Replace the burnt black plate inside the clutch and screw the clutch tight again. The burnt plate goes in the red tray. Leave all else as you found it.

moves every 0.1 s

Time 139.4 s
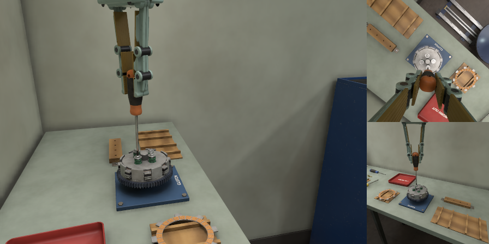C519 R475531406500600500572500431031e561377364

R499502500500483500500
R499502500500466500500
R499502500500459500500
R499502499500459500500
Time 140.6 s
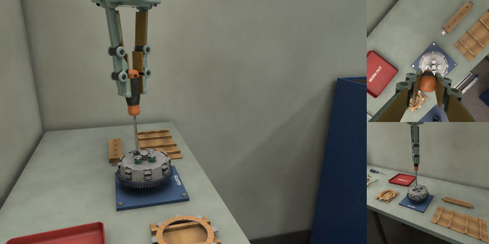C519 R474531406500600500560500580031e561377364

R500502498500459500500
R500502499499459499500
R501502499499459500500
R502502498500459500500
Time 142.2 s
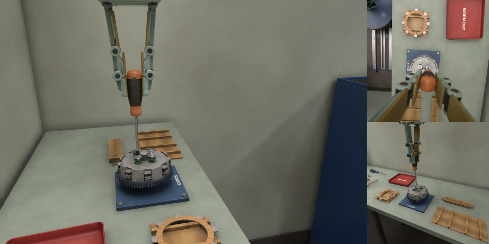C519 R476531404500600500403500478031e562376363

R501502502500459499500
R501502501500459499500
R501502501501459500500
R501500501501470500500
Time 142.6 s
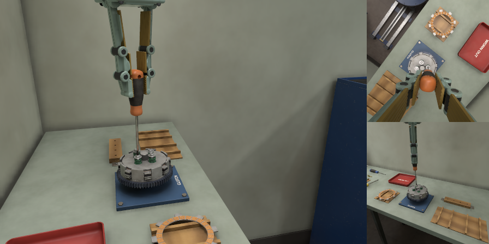C519 R476531405500600500432500427031e562376364

R501496501500489500500
R500494500500510500500
R500495499501528500500
R499499498501538500500
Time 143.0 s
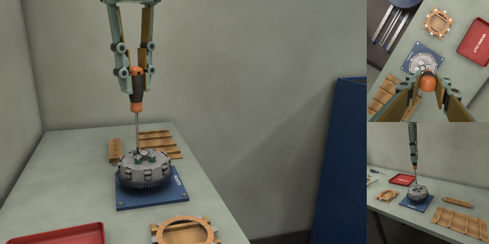C519 R476529405500600500417500445031e563376363

R499500499500541500500
R499499499499541500500
R499500499499541500500
R499501499500541500500
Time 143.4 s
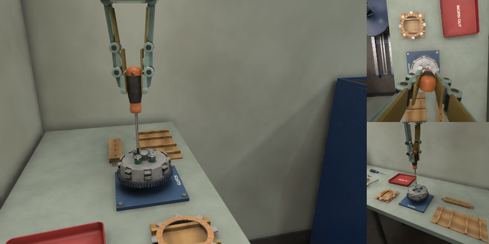C519 R476529404500600500400500504031e562376363

R499500500500541500500
R498499500500541500500
R498500500500541500500
R498500500500541500500
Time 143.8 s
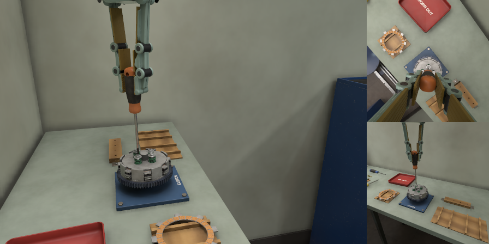C519 R475529404500600500421500561031e562376363

R499499500500541500500
R499499501500541500500
R499500501500541500500
R499500501500541500500
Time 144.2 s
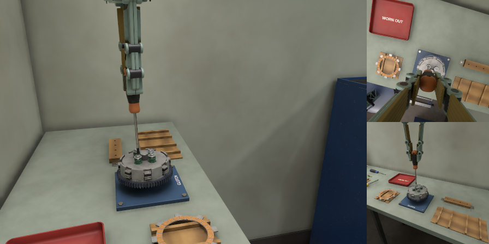C519 R475529405500600500472500596031e562376363

R499500501500541500500
R499499501500541500500
R499500501500541500500
R500500501500541500500
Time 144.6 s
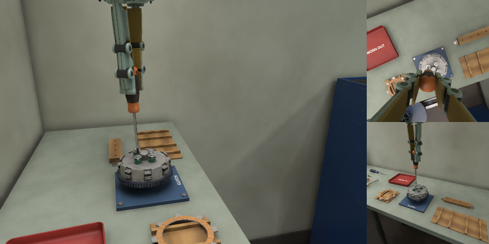C519 R474529405500600500533500594031e561377363

R500500502500541500500
R500499502500541500500
R501499501500541500500
R501500501500542500500
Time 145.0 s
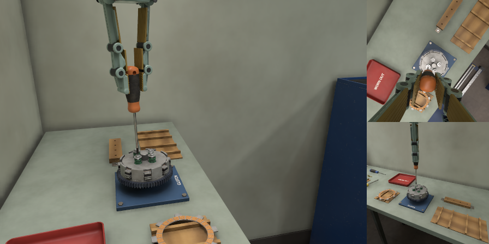C519 R474529406500600500582500557031e561377364

R501500501500541501500
R501500501500541500500
R501499501500541500500
R501500501500542500500
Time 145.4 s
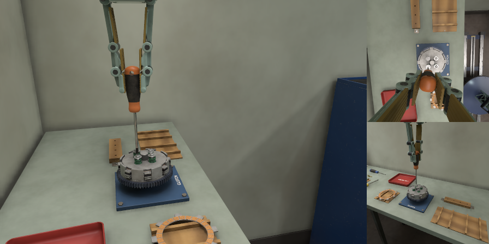C519 R475529406500600500600500498031e562377364

R502500501500541500500
R501500500500541500500
R501500500500541500500
R501501500500533500500
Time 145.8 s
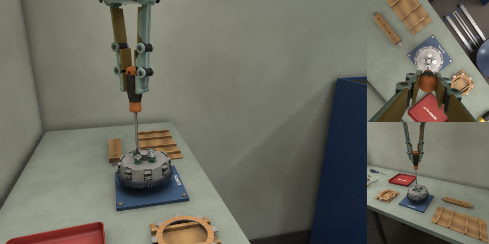C519 R475529406500600500581500441031e562376364

R501503500500520500500
R500504500500509500500
R500505500
R500503500
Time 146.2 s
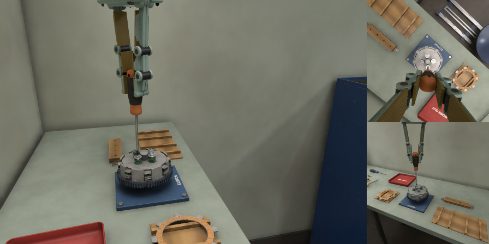C519 R475531406500600500573500431031e561377364

hold
hold
R499502500500483500500
R499502500500466500500
R499502500500460501500
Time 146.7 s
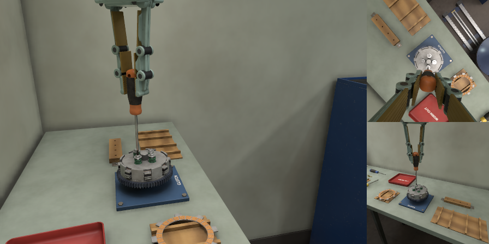C519 R475531407500600500587500451031e561377364

R499502499500459501500
R498502499500459500500
R498502499500459500500
R499502499500459500500
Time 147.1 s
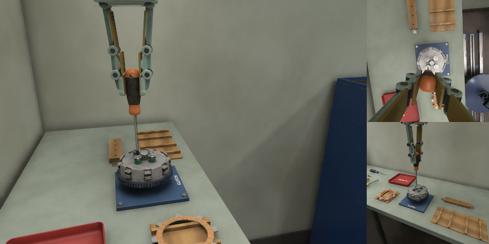C519 R474531406500600501600500509031e561377364

R500502499499459501500
R499502499499459500500
R499502498500459500500
R499502498500459500500
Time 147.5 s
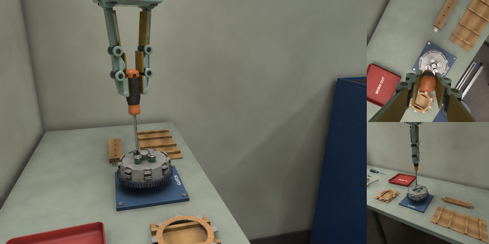C519 R474530406500600500581500558031e561377364

R500502498500458500500
R500502499499458500500
R501502498499459500500
R501502498500459500500
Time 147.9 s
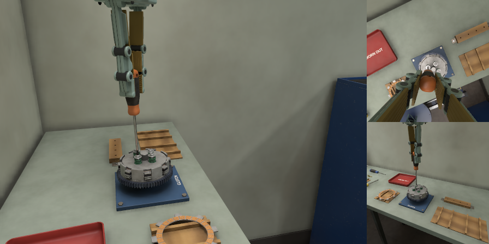C519 R474530405500600500533500594031e561377364

R501502498500459500500
R501502498500459499500
R501502499500459499500
R502502499500459500500
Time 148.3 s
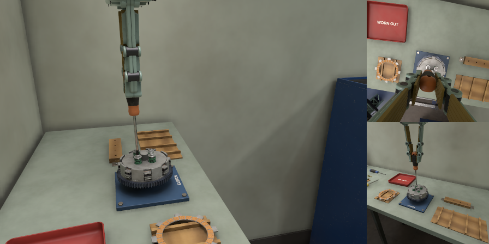C519 R474530405500600500466500594031e561377363

R502502499500459500500
R502502499500459499500
R502502499500459499500
R502502500500459499500
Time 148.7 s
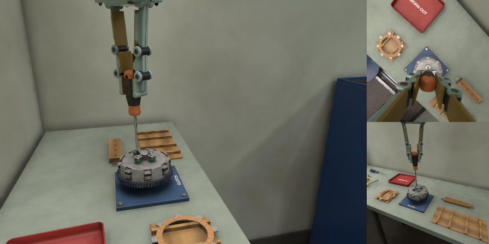C519 R475530404500600500418500557031e562377363

R502502500500459500500
R502502500500459500500
R502502500500462500500
R501502500500476499500
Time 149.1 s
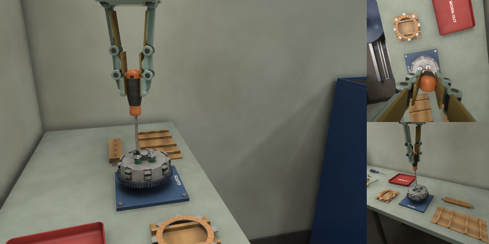C519 R476530404499600500400499502031e562376363

hold
hold
hold
R501498500500503500500
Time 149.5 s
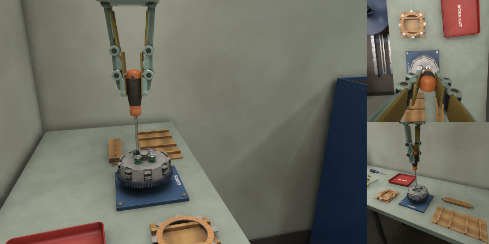C519 R476530404500600500400500494031e562376363

R502494502500506500500
R506494510500511500500
R511497518500517500500
R514501523499519500500
